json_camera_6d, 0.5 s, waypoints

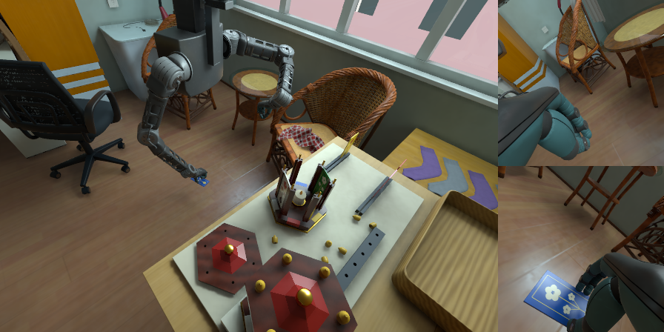R -347 96 1585, -6 68 73, 55 -59 59, 44, tips 14 19 124, 23 77 125, 7 79 125, -10 39 61. L 88 -297 1332, -13 64 76, 66 63 -41, 0, tips 16 -41 123, 24 -51 125, 6 -49 125, -10 -42 60. Base. Camera 1438, 7 -68 -73
{"right": {"position": [-0.347, 0.096, 1.585], "rotation": [-0.832, -0.437, 0.343, 0.552, -0.587, 0.592], "gripper": 0.044, "thumb": [0.014, 0.019, 0.124], "index": [0.023, 0.077, 0.125], "middle": [0.007, 0.079, 0.125], "ring": [-0.010, 0.039, 0.061]}, "left": {"position": [0.088, -0.297, 1.332], "rotation": [0.743, -0.445, 0.501, 0.657, 0.631, -0.413], "gripper": 0.000, "thumb": [0.016, -0.041, 0.123], "index": [0.024, -0.051, 0.125], "middle": [0.006, -0.049, 0.125], "ring": [-0.010, -0.042, 0.060]}, "base": [0.000, 0.000, 0.000]}

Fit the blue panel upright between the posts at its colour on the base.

{"right": {"position": [-0.337, 0.010, 1.495], "rotation": [-0.831, -0.438, 0.342, 0.553, -0.587, 0.591], "gripper": 0.030, "thumb": [0.015, 0.030, 0.122], "index": [0.023, 0.074, 0.125], "middle": [0.006, 0.073, 0.124], "ring": [-0.010, 0.038, 0.061]}, "left": {"position": [0.097, -0.383, 1.242], "rotation": [0.742, -0.445, 0.501, 0.657, 0.631, -0.413], "gripper": 0.000, "thumb": [0.016, -0.042, 0.123], "index": [0.023, -0.051, 0.125], "middle": [0.006, -0.048, 0.124], "ring": [-0.010, -0.042, 0.060]}, "base": [0.000, 0.000, 0.000]}
